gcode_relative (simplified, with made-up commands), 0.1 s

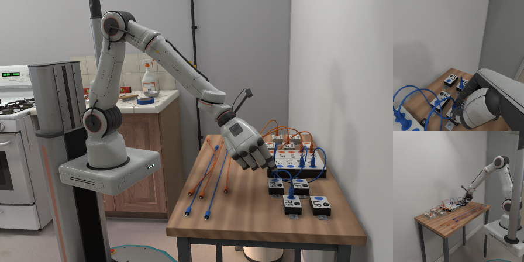R 708 66 934, 46 32 -83, 58 -81 0, 0, tips 21 53 177, 23 80 179, 9 64 90, -14 61 80, -31 59 73. Base. Camera 1008 -889 1347, -49 83 -28, 87 50 -6

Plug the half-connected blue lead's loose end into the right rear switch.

G91 G1 X0.0 Y0.0 Z0.0 A-0.5 B-0.1 C0.0 S0.0
